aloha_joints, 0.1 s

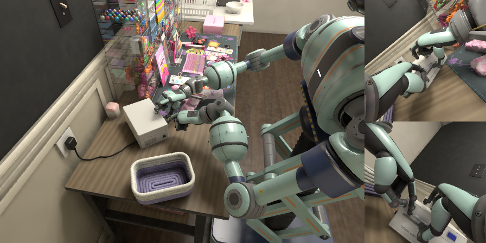R joints 32 40 -51 92 -40 13 88, 599 -78 76, 47 59 -65, 40 51 76, 38, tips 15 11 113, 15 83 114, 6 44 74, -10 40 66. L joints 36 9 -69 106 -15 -92 70, 511 -47 40, 30 2 -95, -95 -5 -30, 0, tips 33 -78 94, 30 -109 122, 5 -41 64, -10 -37 59. Torso joints 359. Camera 373 577 731, 14 -69 -71, -98 -19 -1
[0.637, 0.159, -1.200, 1.843, -0.266, -1.613, 1.217, 0.00, 0.033, -0.078, 0.094, 0.030, -0.109, 0.122, 0.005, -0.041, 0.064, -0.010, -0.037, 0.059, 0.563, 0.701, -0.890, 1.611, -0.702, 0.232, 1.536, 0.39, 0.015, 0.011, 0.113, 0.015, 0.083, 0.114, 0.006, 0.044, 0.074, -0.010, 0.040, 0.066, 0.359]

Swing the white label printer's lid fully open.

[0.623, 0.161, -1.205, 1.812, -0.279, -1.582, 1.233, 0.01, 0.033, -0.078, 0.094, 0.028, -0.111, 0.121, 0.005, -0.041, 0.064, -0.010, -0.037, 0.059, 0.579, 0.681, -0.897, 1.581, -0.703, 0.237, 1.535, 0.39, 0.015, 0.010, 0.113, 0.015, 0.083, 0.114, 0.006, 0.044, 0.074, -0.010, 0.040, 0.067, 0.359]
